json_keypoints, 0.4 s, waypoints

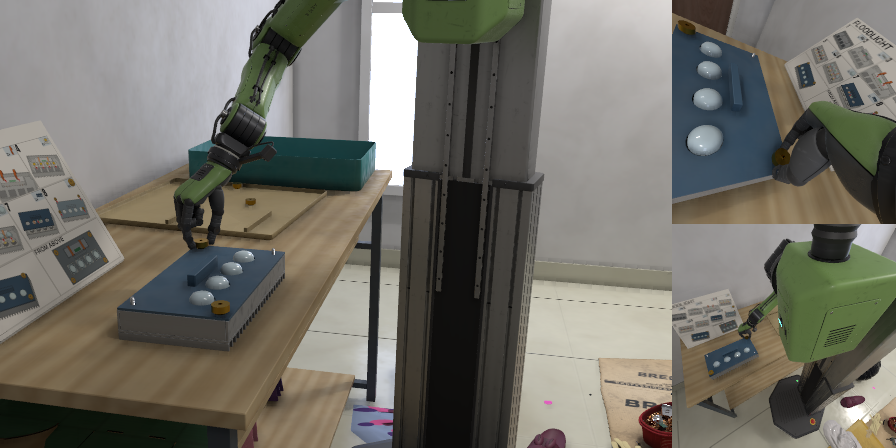R 283 -387 68, 1 -1 -100, 93 -38 1, 13, tips 13 28 125, 15 68 126, 7 45 69, -10 42 62. Base. Camera 1269 363 461, -86 -42 -28, -44 90 2
{"arm": {"points": [282.0, -386.0, 187.5, 267.7, -380.4, 67.4, 298.2, -392.8, 67.6], "thumb": [13.0, 28.3, 124.8], "index": [15.0, 67.9, 125.8], "middle": [6.6, 44.7, 69.0], "ring": [-10.0, 42.3, 61.9]}, "base": [0.0, 0.0, 0.000]}

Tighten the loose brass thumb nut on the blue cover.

{"arm": {"points": [282.1, -385.9, 187.7, 268.5, -380.6, 67.6, 297.3, -392.4, 67.8], "thumb": [-1.0, 31.2, 124.8], "index": [29.9, 65.2, 125.8], "middle": [6.6, 44.7, 69.1], "ring": [-9.9, 42.3, 61.1]}}
